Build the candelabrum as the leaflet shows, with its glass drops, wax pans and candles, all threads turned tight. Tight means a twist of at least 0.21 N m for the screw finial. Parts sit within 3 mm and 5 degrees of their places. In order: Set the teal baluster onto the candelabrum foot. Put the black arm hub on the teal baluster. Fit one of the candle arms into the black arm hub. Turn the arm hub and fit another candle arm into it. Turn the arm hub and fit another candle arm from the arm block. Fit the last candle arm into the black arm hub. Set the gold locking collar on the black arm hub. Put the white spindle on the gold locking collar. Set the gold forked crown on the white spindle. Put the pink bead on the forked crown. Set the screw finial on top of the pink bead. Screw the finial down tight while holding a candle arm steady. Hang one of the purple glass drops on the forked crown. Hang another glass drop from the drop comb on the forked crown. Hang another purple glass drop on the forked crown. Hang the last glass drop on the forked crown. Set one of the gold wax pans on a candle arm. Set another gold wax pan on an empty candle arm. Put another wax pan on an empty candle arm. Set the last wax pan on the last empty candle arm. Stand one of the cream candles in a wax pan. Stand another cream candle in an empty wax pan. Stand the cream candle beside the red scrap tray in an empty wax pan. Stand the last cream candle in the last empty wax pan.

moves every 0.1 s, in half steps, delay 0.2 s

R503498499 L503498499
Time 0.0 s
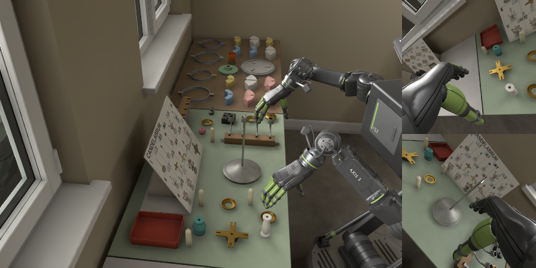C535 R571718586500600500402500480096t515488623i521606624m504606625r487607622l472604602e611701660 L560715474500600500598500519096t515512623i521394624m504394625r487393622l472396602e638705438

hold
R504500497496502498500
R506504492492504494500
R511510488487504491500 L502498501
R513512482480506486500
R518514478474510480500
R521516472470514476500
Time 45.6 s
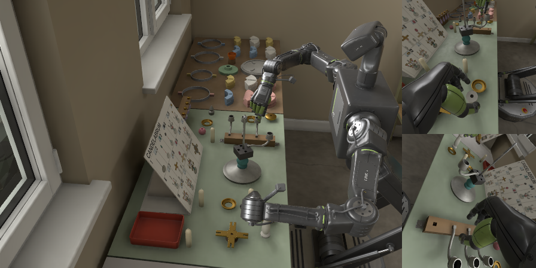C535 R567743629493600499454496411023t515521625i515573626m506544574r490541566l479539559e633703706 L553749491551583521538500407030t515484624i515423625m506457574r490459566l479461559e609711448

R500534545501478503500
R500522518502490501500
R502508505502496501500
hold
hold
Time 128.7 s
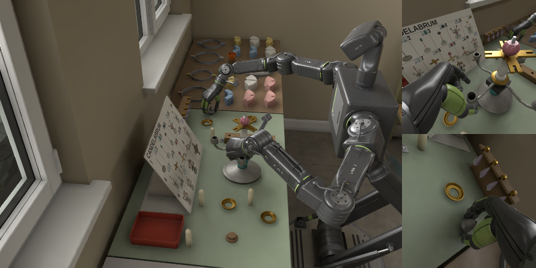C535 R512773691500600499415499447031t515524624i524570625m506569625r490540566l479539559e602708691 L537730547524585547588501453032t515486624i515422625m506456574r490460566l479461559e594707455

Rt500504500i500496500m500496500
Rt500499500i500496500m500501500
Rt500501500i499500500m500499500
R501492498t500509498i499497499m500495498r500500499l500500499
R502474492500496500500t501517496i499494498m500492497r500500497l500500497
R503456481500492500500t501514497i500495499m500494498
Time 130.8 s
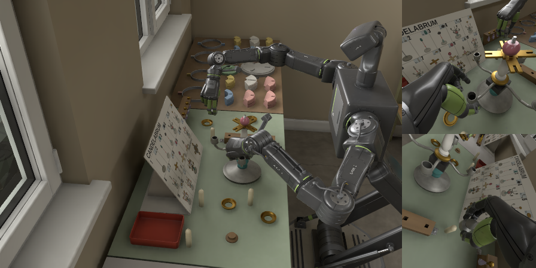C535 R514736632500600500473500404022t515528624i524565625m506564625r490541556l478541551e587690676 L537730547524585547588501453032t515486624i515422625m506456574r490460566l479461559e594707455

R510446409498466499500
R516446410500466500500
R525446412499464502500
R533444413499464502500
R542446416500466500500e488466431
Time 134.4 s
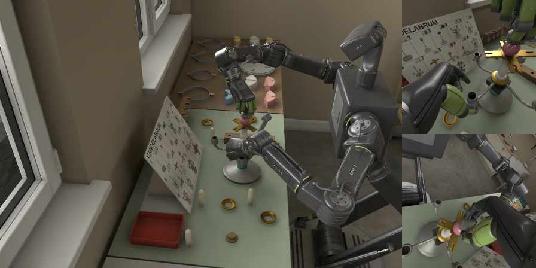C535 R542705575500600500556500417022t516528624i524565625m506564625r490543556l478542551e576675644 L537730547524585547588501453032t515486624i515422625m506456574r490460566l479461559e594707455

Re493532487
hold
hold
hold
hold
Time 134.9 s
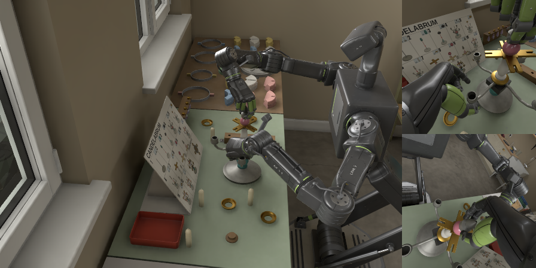C535 R542705574500600500556500417022t516528624i524565625m506564625r490543556l478542551e574682642 L537730547524585547588501453032t515486624i515422625m506456574r490460566l479461559e594707455

R504500502500530500500t501518494m500492497 L501516503498502499500t500495500i500505500
R503500504500560500500t501517495i498491497 L501534503
R503500504500582500500t501516496i498492498m501494498 L503534504t500495500
R503500504500594500500t502515496 L504524502t500499500i500502500
R503500504500598500500t502514496i498493498e530472569 L503510499t500494499i500507499m500500499r500500498l500500499
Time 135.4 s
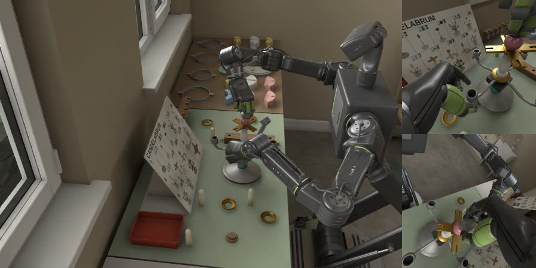C535 R542705575500600500537500407022t515528624i524565625m506564625r490543556l478542551e575683648 L536733547525585546588500452027t515482624i515425625m506456574r490460566l479461559e594708455

R503500504500600500500m500494498 Lt500499500i500503500m500500501r500500499l500500501
R505500503500598500500 L502498501t500493499i501507499m500500499r500500498l500500499
R505500503500596500500 Lt500501501i500497501m500500501r500500501l500500501
R504500502500598500500
R504500500500600500500e512432468
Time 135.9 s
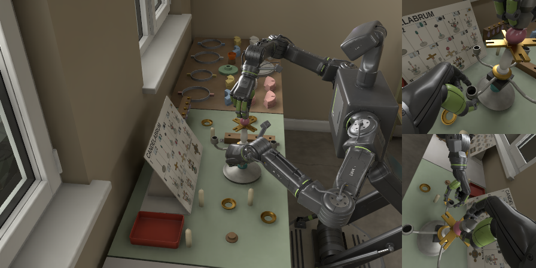C535 R542705575501600501451501413023t515527624i523565625m507564625r490543556l478542551e582675664 L537737547525585546588500452019t515478624i515431625m507456574r490460565l479461559e595709455

R504500500500600500500t502513497i499493499 Li500498500
R504500500500600500500
R504500500502590501500e499452426
R504500500503574499500
R504500500503546499500t504513497
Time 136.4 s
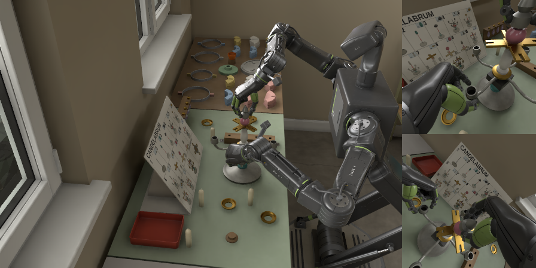C535 R542705575501600499400501495023t514527624i523565625m507565625r490543556l478542551e585659655 L537737547525585546588500452022t515479625i515427626m507456574r490460566l478461560e594709455

hold
hold
hold
R502498501500500500500
hold
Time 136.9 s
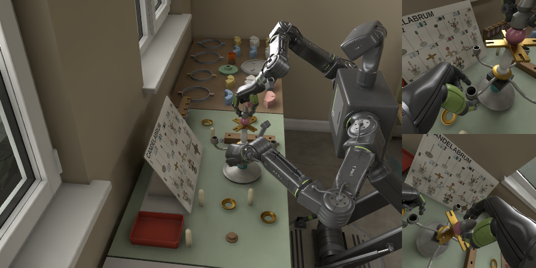C535 R542705575500600500402500522023t515527624i523565625m507565625r490543556l478542551e585654646 L537737547525585546588500452022t515479625i515427626m507456574r490460566l478461560e594709455

hold
hold
R502498501500500500500
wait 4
R504500502500504500500t502507499i499497499m500497499 Lt500494500i500506500
R504500500501502498500t500501500i500499500m500499500 L501500503
R503500499501470498500t500498500i500502500m500502500 Lt500494500i500506500
R503502499501434498500t500496500i500504500m500504500 Lt500496499i500504499
R503500504498408499500t500496500i500504500m500504500 Lt500492498i500509498m500500498r500500498l501500498
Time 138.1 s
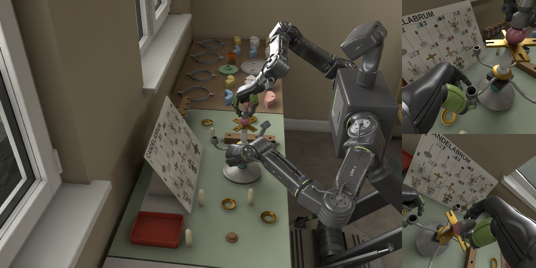C535 R542705575500600500403500523024t515527624i523566625m506565625r490543556l478542551e585654645 L537737547525585546588500452016t515475625i515431626m507456574r490460566l478461560e594709455

R503498504498398499500t500498500e502552575 Lt501487496i502513496m500500497r500500497
R502498505499396502500i500502500m500502500r500499501l500499501 Lt501486496i502514496m500500497l501500497
R501498503499398502500m500502500r500499502l501498503 Lt501486496i502514496m500500497r500500497l501500497
R499498502500402500500r500498506l500498505 Lm500500497r500500497
R499498502500404500500r500499504e473574491 Lm500500497r500500497l501500498
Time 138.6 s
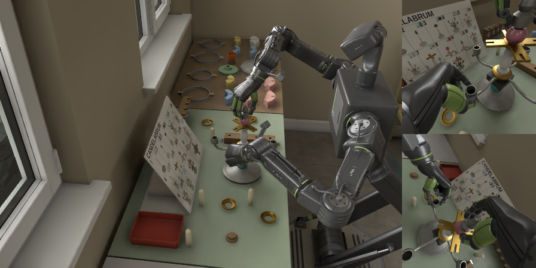C535 R542705575501600501416501445032t515523624i523570626m507570626r490543556l478541551e585666662 L537737547525585546588500452011t515471624i516435625m507456572r490460564l479461558e594709455

R502498501499400502500r500497504 Lm500500497r500500497l500500498
R502500501499396502500r500498503l501500502
R502498501500392500500r500499503e471522429 Lm500500497r500499497l500500498
R502498501500390500500l500500502
R503496499499396502500r500500502l500500502 Lm500500497r500499498l500499498
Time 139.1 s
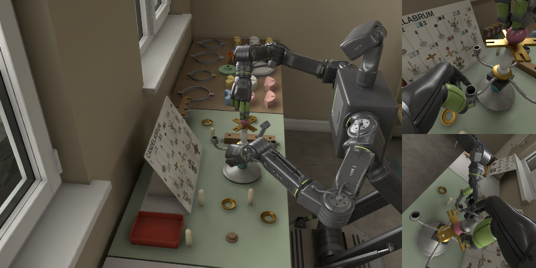C535 R542705575500600500494500400034t515523624i523571626m507571626r490539562l478539556e578683658 L536737547525585546588500452011t515471624i515435625m507456567r490460559l479461554e594709455

R503498499499410502500r500500502e487480406 L502496501
R504498502500438500500r500501501e498468434
R503496504502472501500r500501501 Lm500499499r500499499l500499499
Rl500500501
hold
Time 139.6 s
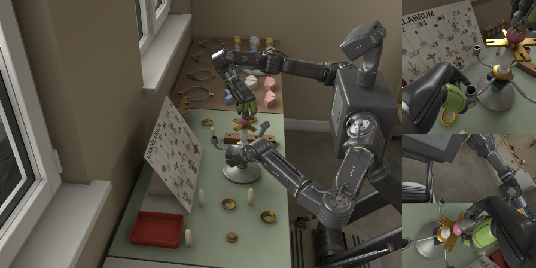C535 R542705574501600499571499430034t515523624i523571626m507571626r490539566l479539559e574681636 L536737547525585546588500452011t515471624i515435625m507456564r490459557l478460552e594709455

Lr499498499l500499500
hold
hold
R503500504
hold
hold
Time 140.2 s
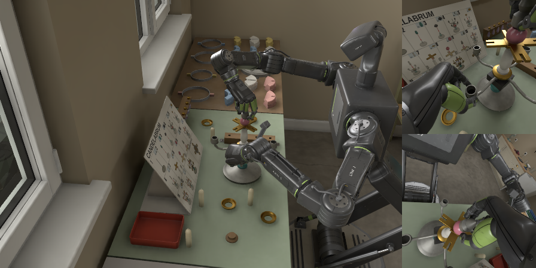C535 R542705574500600500573500432034t515523624i523571626m507571626r490540566l478539560e574680635 L536737547525585546588500452011t515471624i515435625m507455563r490457556l478458551e594709455

R504498502
hold
Rt500505500i500495500m500494500
R504496502500502500500 L506498501500498500500
R504496500498506499500i500494500m500494500 L509498500500496500500
R504496500497506501500t500499500i500499500 L509496500500494500500
R504498502499510502500t501505499i500498499m500498499r500500499l501500499 L509496500500494500500
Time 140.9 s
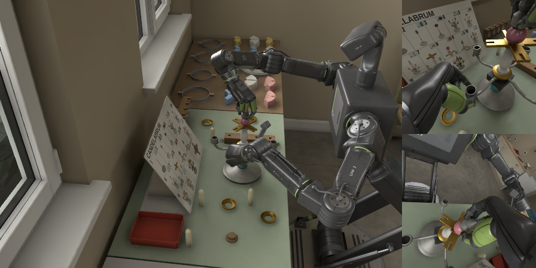C535 R542705575501600500572500431026t515526624i524568626m507567626r490540566l478539560e574680636 L537737547525585547588500453011t515471624i515435625m507455563r490457556l478458551e595709455

R503498504500530500500t501512497i499496498m500496498r500500497l501500497 L506498501500496500500
R501498503500554500500t502516496i499493498m499495497
R503498504500580500500r500500497l501500497e517498582
R503498504500598500500m500494498r500500497l501500497
R505496503500606500500t502512497m500495499r500500497 L502496501500502500500
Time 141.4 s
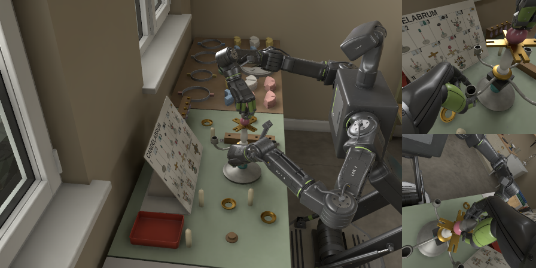C535 R542705575500600500548500412023t514527624i524566625m506565625r490540563l479539557e574681644 L538737547523585548590500456011t515471624i515435625m507455563r490457556l478458551e596709454

R504496502499606502500t502513496i499493498m500494498r500500497l500500498 L499498502500504500500
R504498502499602502500t503513497r500500497l500500498e540436549 L499498502
R504498502499598502500l500500498
R505496503498596499500t503511498i499494499m500495499r499501498l500501498e533420501
R504496500498594499500t503512497m500494498
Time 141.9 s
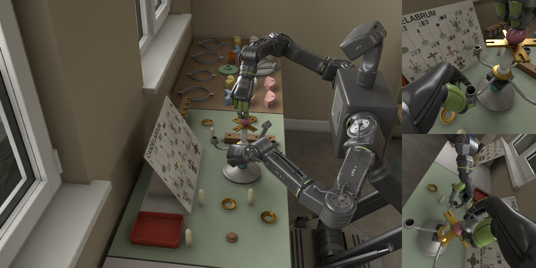C535 R542705575500600501456501410023t514528624i524566625m506565625r491540559l479539553e583672664 L537737547524585547589500455011t515471624i515435625m507455563r490457556l478458551e596709454

R504498500500598500500t504513497i499492499
R504498500502604501500i499492498r500501499l500501499e515428431
R504498500502604501500
R504498500502592501500
R504498500500570500500r500501499l500501499e502470429
